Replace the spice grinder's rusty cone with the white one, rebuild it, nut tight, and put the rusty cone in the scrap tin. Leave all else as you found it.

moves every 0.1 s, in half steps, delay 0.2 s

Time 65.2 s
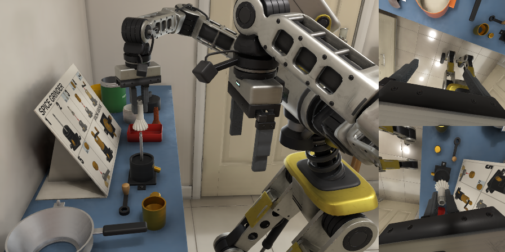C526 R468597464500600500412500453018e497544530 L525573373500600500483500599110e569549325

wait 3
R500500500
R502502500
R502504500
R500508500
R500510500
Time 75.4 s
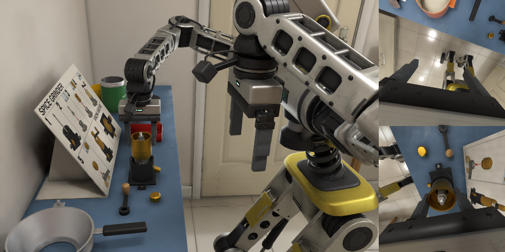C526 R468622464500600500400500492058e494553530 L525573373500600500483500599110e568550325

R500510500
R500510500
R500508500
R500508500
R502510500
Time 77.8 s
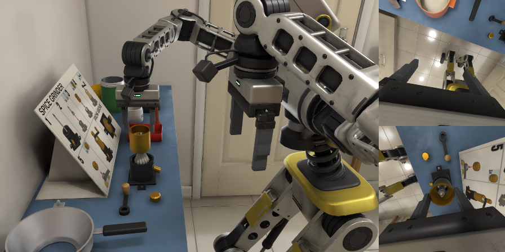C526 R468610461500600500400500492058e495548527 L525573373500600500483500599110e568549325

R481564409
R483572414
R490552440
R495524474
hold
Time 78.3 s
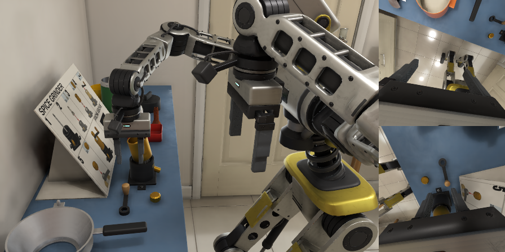C526 R464623438501600501400501492044e489554506 L525573373500600500483500599110e569549325

hold
hold
R497520482
R493542464
R488566450500498500500
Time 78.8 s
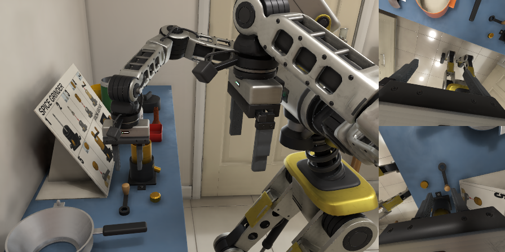C526 R463625437500600500400500492044e489556503 L525573373500600500483500599110e569549325

R488578444
R493582458
R495572476500498502500
R498552490
R500530498
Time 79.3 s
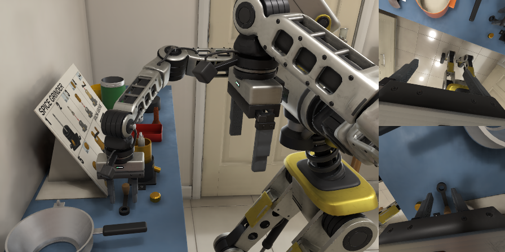C526 R461644425501600500400501491044e489568489 L525573373500600500483500599110e569549325

R500512500
hold
hold
R500500500500500500460
R500500500500500500460
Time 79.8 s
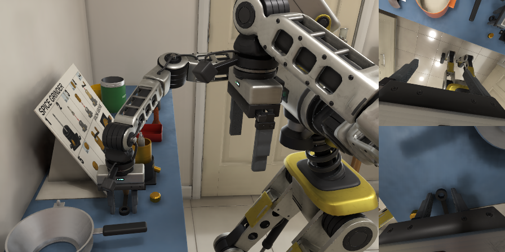C526 R461650424500600500400500491044e489573487 L525573373500600500483500599110e569549325

R500500500500500500470
hold
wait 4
R500476500
R500450502
R500424506500502500500
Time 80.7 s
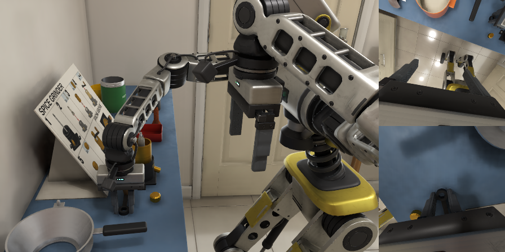C526 R461650424500600500400500491028e489573487 L525573373500600500483500599110e569549325

R502410508
R502402516500502500500
R505402524
R507406536500502498500
R509414548e508444550
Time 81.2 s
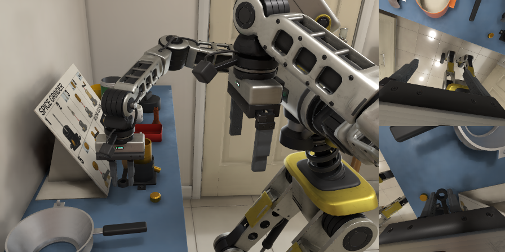C526 R461627427499600500400499492028e489561492 L525573373500600500483500599110e569549325

R512424562502502498500e510450562
R514436576502502500500e510462572
R515452586500502500500e515472586
R517468592500502498500
R517490594
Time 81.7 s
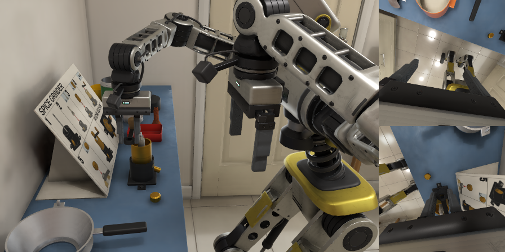C526 R464607441500600500400500494028e491548508 L525573373500600500483500599110e569549325

R517512588502502500500
R510536560
R505550528
R500544508
R500526500
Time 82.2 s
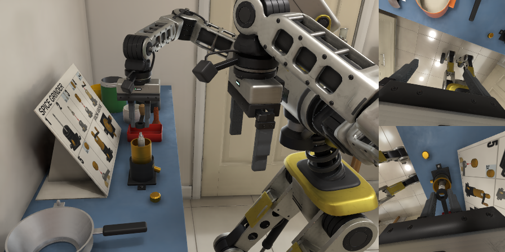C526 R468607463499600500400499495028e496548529 L525573373500600500483500599110e569550325

R500510500
hold
hold
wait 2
R500502500494500500500
R500504502482500499500
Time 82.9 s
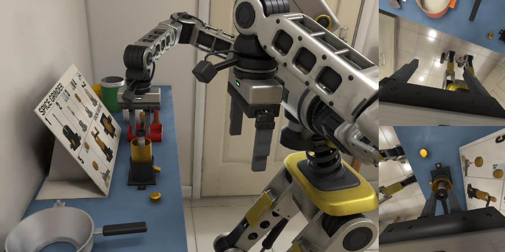C526 R468613464500600500400500495028e495550530 L525573373500600500483500599110e568550325

R500504504474500499500
R500504502478500499500
R500506500
R500506498
R500502494
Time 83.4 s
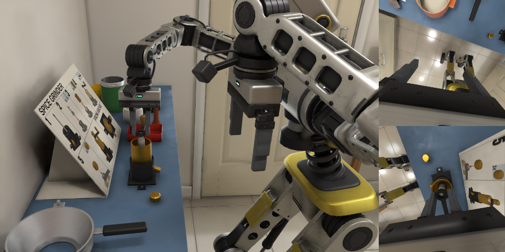C526 R468614464500599485400500495028e498554538 L525573373500600500483500599110e568550325

R502502492
R502504490
R502504490504498500500e496490486
R502506490510498500500
R502508492514500502500
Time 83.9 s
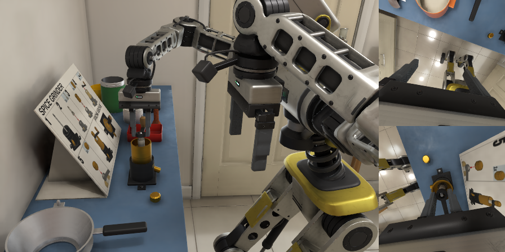C526 R468615464500599485400500496028e497554537 L525573373500600500483500599110e568550325

R500500498500500500500
hold
hold
hold
hold
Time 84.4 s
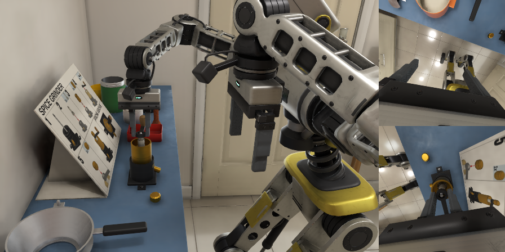C526 R468615464500600490400500495028e497553535 L525573373500600500483500599110e569550325

hold
R500500498500500500500
R500494498506500500500
R500486498510500502500
R500474500514500502500
R500470500514500500500
R500478500508500500500
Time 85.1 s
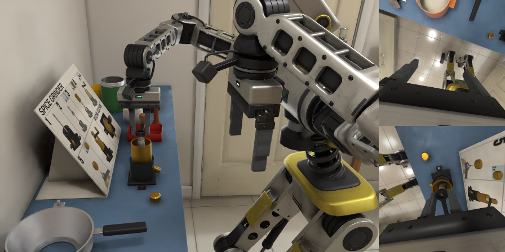C526 R468613463500600494400500495028e496551533 L525573373500600500483500599110e569550325

hold
hold
hold
hold
R499498518
R499498532
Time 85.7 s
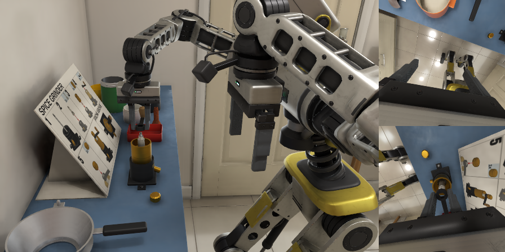C526 R468609464500600500400500495028e496548530 L525573373500600500483500599110e568549325

R499498524
hold
R500498500
hold
R500500500
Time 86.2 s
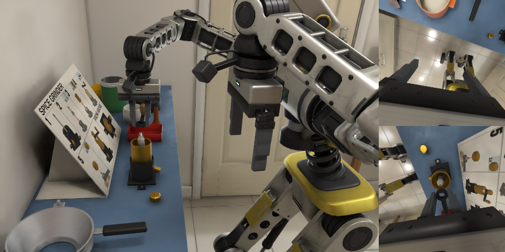C526 R468609468500600500400500495028e497549534 L525573373500600500483500599110e569550325

hold
hold
R500502488500530500500
R501504476500558500500
R501510476500564500500
R502514486500556500500e498492486
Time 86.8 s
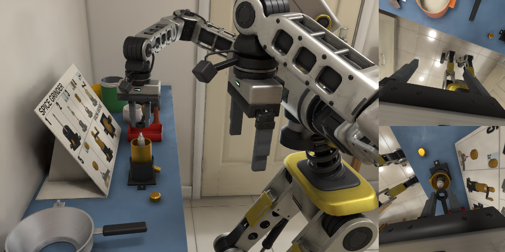C526 R468609466500600500401500510028e497549533 L525573373500600500483500599110e569550325

R500520496500534500500
R500520498
R500514500
R500504500
hold
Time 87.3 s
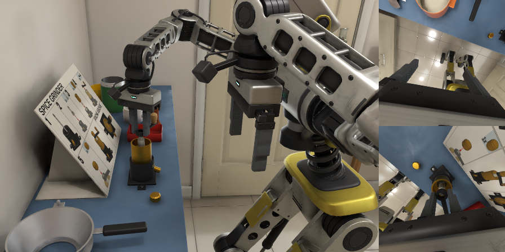C526 R468613464500600500409500542028e496548530 L525573373500600500483500599110e568550325

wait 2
R500500500496500502500
R502502502486500506500
R502502504478500511500
R502502506480500511500
R502506502488500504500
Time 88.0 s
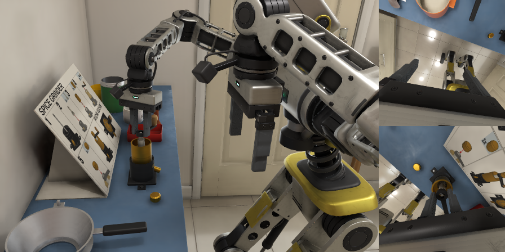C526 R468614464497600493409500542028e497549533 L525573373500600500483500599110e568550325

R500508498
R498506496
R496502494
R496504492
R496504492502500500500
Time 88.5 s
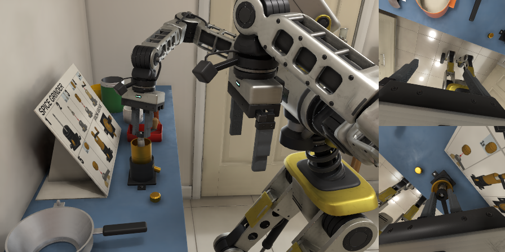C526 R468615464493599485409500542028e499551538 L525573373500600500483500599110e568550325

R496502494508500498500
R498504494512500494500
R498506496514500494500
R500506498512500496500
R500506500510500496500
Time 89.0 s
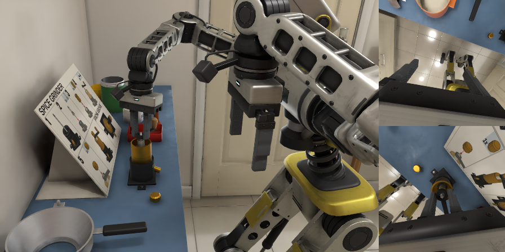C526 R468616463498600493409501542028e497551534 L525573373500600500483500599110e568550325

R500506500
hold
R500502500502500500500
hold
hold
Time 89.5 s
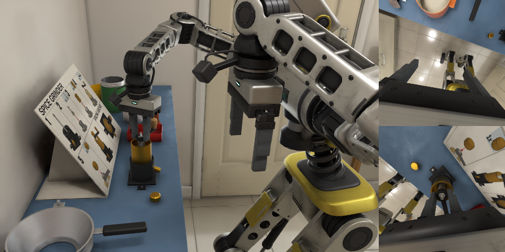C526 R468617463500600499409500542028e495550530 L525573373500600500483500599110e569550325

R500502500500472500500
R500502500500442500500
R500502500500430500500e500504504
R500502500500434500500
R500502500500458500500
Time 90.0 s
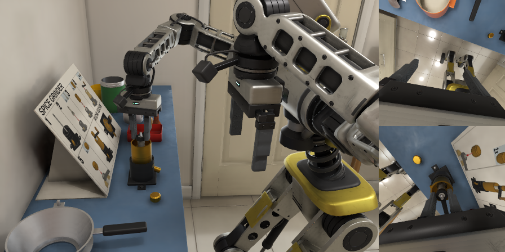C526 R468617464500600500403500522028e495551530 L525573373500600500483500599110e568550325

hold
hold
hold
R500502500500500500516
hold
hold
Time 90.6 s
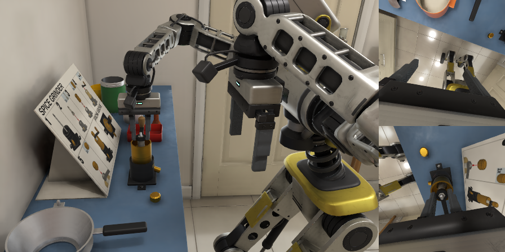C526 R468617464500600500400500490028e495552530 L525573373500600500483500599110e569550325

hold
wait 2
R500474500
R502454496500496500500
R511474472498480500500
R522516447500462500500
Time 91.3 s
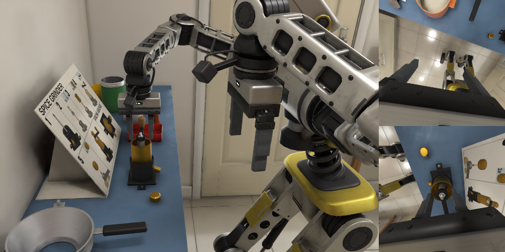C526 R468615464500600500400500490044e495551530 L525573373500600500483500599110e569550325

R528552435500450500500
R528574435500448500500
R528584437500450500500e478538441
R526584439500450500500e482538439
R524574445500456500500e486538442
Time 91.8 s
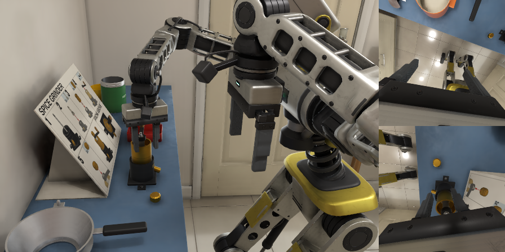C526 R474621451500600500410500457044e491554520 L525573373500600500483500599110e568550325

R521560455498464500500e491536452
R513540472498476500500e495524468
R508524484500486500500
hold
hold
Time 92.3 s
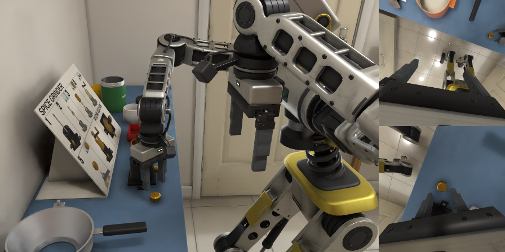C526 R480639438500600500432500427044e488563506 L525573373500600500483500599110e569549324

hold
R500500500
hold
hold
R500516502
R500532502
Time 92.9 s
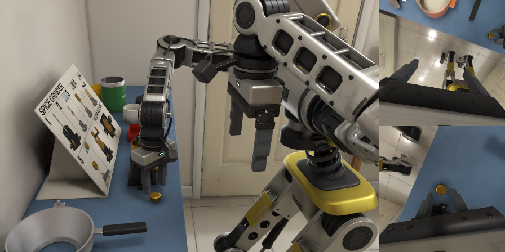C526 R480640437500600500433500425044e488564505 L525573373500600500483500599110e569549324

R500538502
R500534500
R500524500
R500516500
R500508500
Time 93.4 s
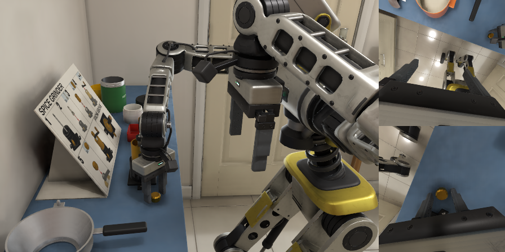C526 R480648437500600500433500425044e487568504 L525573373500600500483500599110e569549324

hold
hold
R500500500500500500460
R500500500500500500460
R500500500500500500468
hold
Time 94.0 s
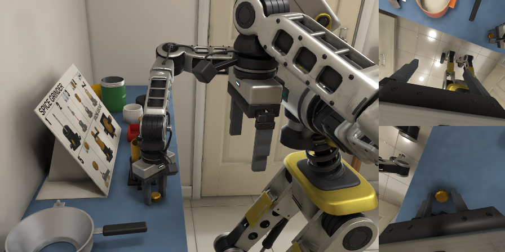C526 R480650437500600500433500425032e487569504 L525573373500600500483500599110e569549324

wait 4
R500476500500488500500
R500448502500472500500
R496422506500450500500
R494408512500432500500
R489402522500424500500
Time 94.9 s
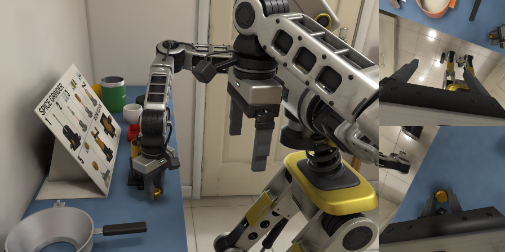C526 R480644437500600500441500419028e487566505 L525573373500600500483500599110e569549324

R485406534500422500500
R479414549500422498500
R474422559502422500500
R470434569502422500500
R466446575500424500500e520484557
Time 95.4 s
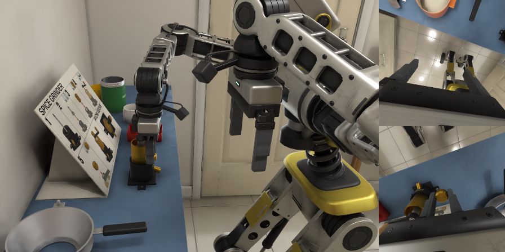C526 R477619445500600499506499400028e490556516 L525573373500600500483500599110e569549324

R470470569500434500500
R476494553502448500500
R487510528502468500500
R494516510500484500500
R500512502
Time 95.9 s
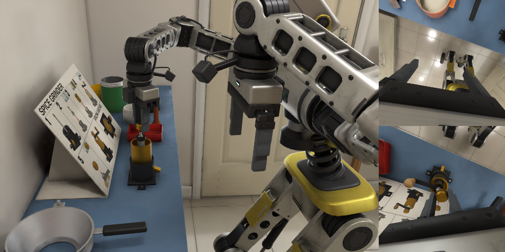C526 R469608462500600499565500424028e494554530 L525573373500600500483500599110e569550325

hold
hold
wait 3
R500502498
R500504498
R500506500
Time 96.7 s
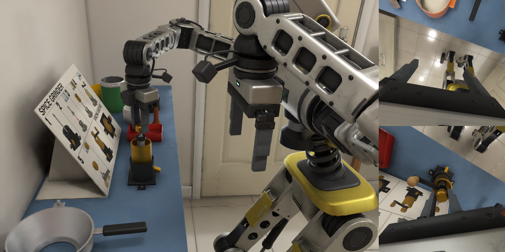C526 R468611464500600499570500428028e494555532 L525573373500600500483500599110e569549325

R500508500
R500508500
R500508500
R500508500
hold
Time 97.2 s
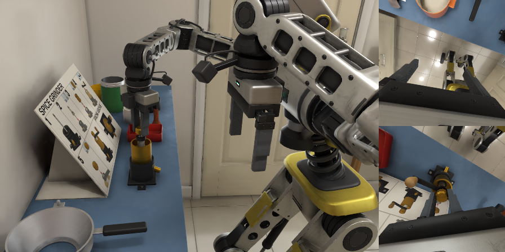C526 R468612464500600499570500428028e494556531 L525573373500600500483500599110e569549325

R500502500
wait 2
R500502500500546500500
R500502500500594500500
R502502500500612500500e502488498
R502502500500612500500
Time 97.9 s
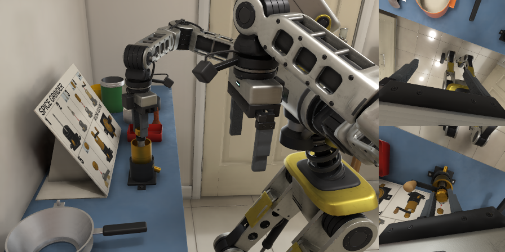C526 R468613464500600500551500414028e494556531 L525573373500600500483500599110e569549325

R502502500500612498500
R502502500500614498500e502490498
R500502500500614500500
R500502500500612500500e504484498
R500502500500612500500
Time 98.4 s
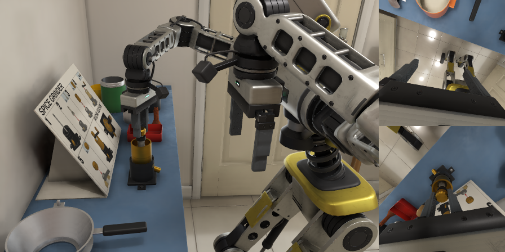C526 R468613464500600500450500414028e494553531 L525573373500600500483500599110e569549325

R500502500500614500500
R500502500500614500500
R500502500500612500500e504484496
R500502500500612500500
R500502500500614500500
